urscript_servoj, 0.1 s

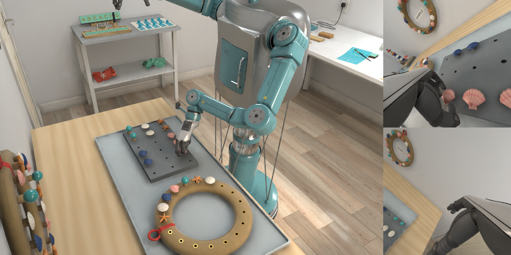R joints 113 33 -59 95 75 -111 55, 490 -170 535, 0 0 -100, 100 0 0, 96, tips 15 -12 123, 21 106 124, 4 106 125. L joints 45 27 -74 105 9 -104 108, 439 159 30, 1 1 -100, -75 -67 -2, 24, tips 16 -20 106, 16 -74 107, 7 -44 74. Torso joints 354. Base. Camera 838 1033 820, -37 -73 -57, -89 45 0
servoj([1.9807, 0.5722, -1.0305, 1.6528, 1.3047, -1.9403, 0.9526]) # right
rq_move(0) # right
set_thumb([0.015, -0.012, 0.123]) # right
set_index([0.021, 0.106, 0.124]) # right
set_middle([0.004, 0.106, 0.125]) # right
servoj([0.7786, 0.4780, -1.2961, 1.8254, 0.1582, -1.8140, 1.8788]) # left
rq_move(191) # left
set_thumb([0.016, -0.020, 0.106]) # left
set_index([0.016, -0.074, 0.107]) # left
set_middle([0.007, -0.044, 0.074]) # left
set_torso([0.354])
set_base([0.000, 0.000, 0.0000])

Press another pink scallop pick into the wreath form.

servoj([0.7787, 0.4783, -1.2959, 1.8262, 0.1583, -1.8141, 1.8786]) # left
rq_move(203) # left
set_thumb([0.017, -0.025, 0.106]) # left
set_index([0.017, -0.069, 0.108]) # left
